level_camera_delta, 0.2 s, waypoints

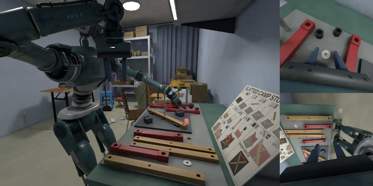R -82 39 487, 0 98 19, -100 -2 7, 43. L 359 347 1078, 70 71 -4, -6 0 -100, 48. Base. Camera 375, -1 19 98, 100 3 0

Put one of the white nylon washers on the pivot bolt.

R500500500 L500503500 B500500500
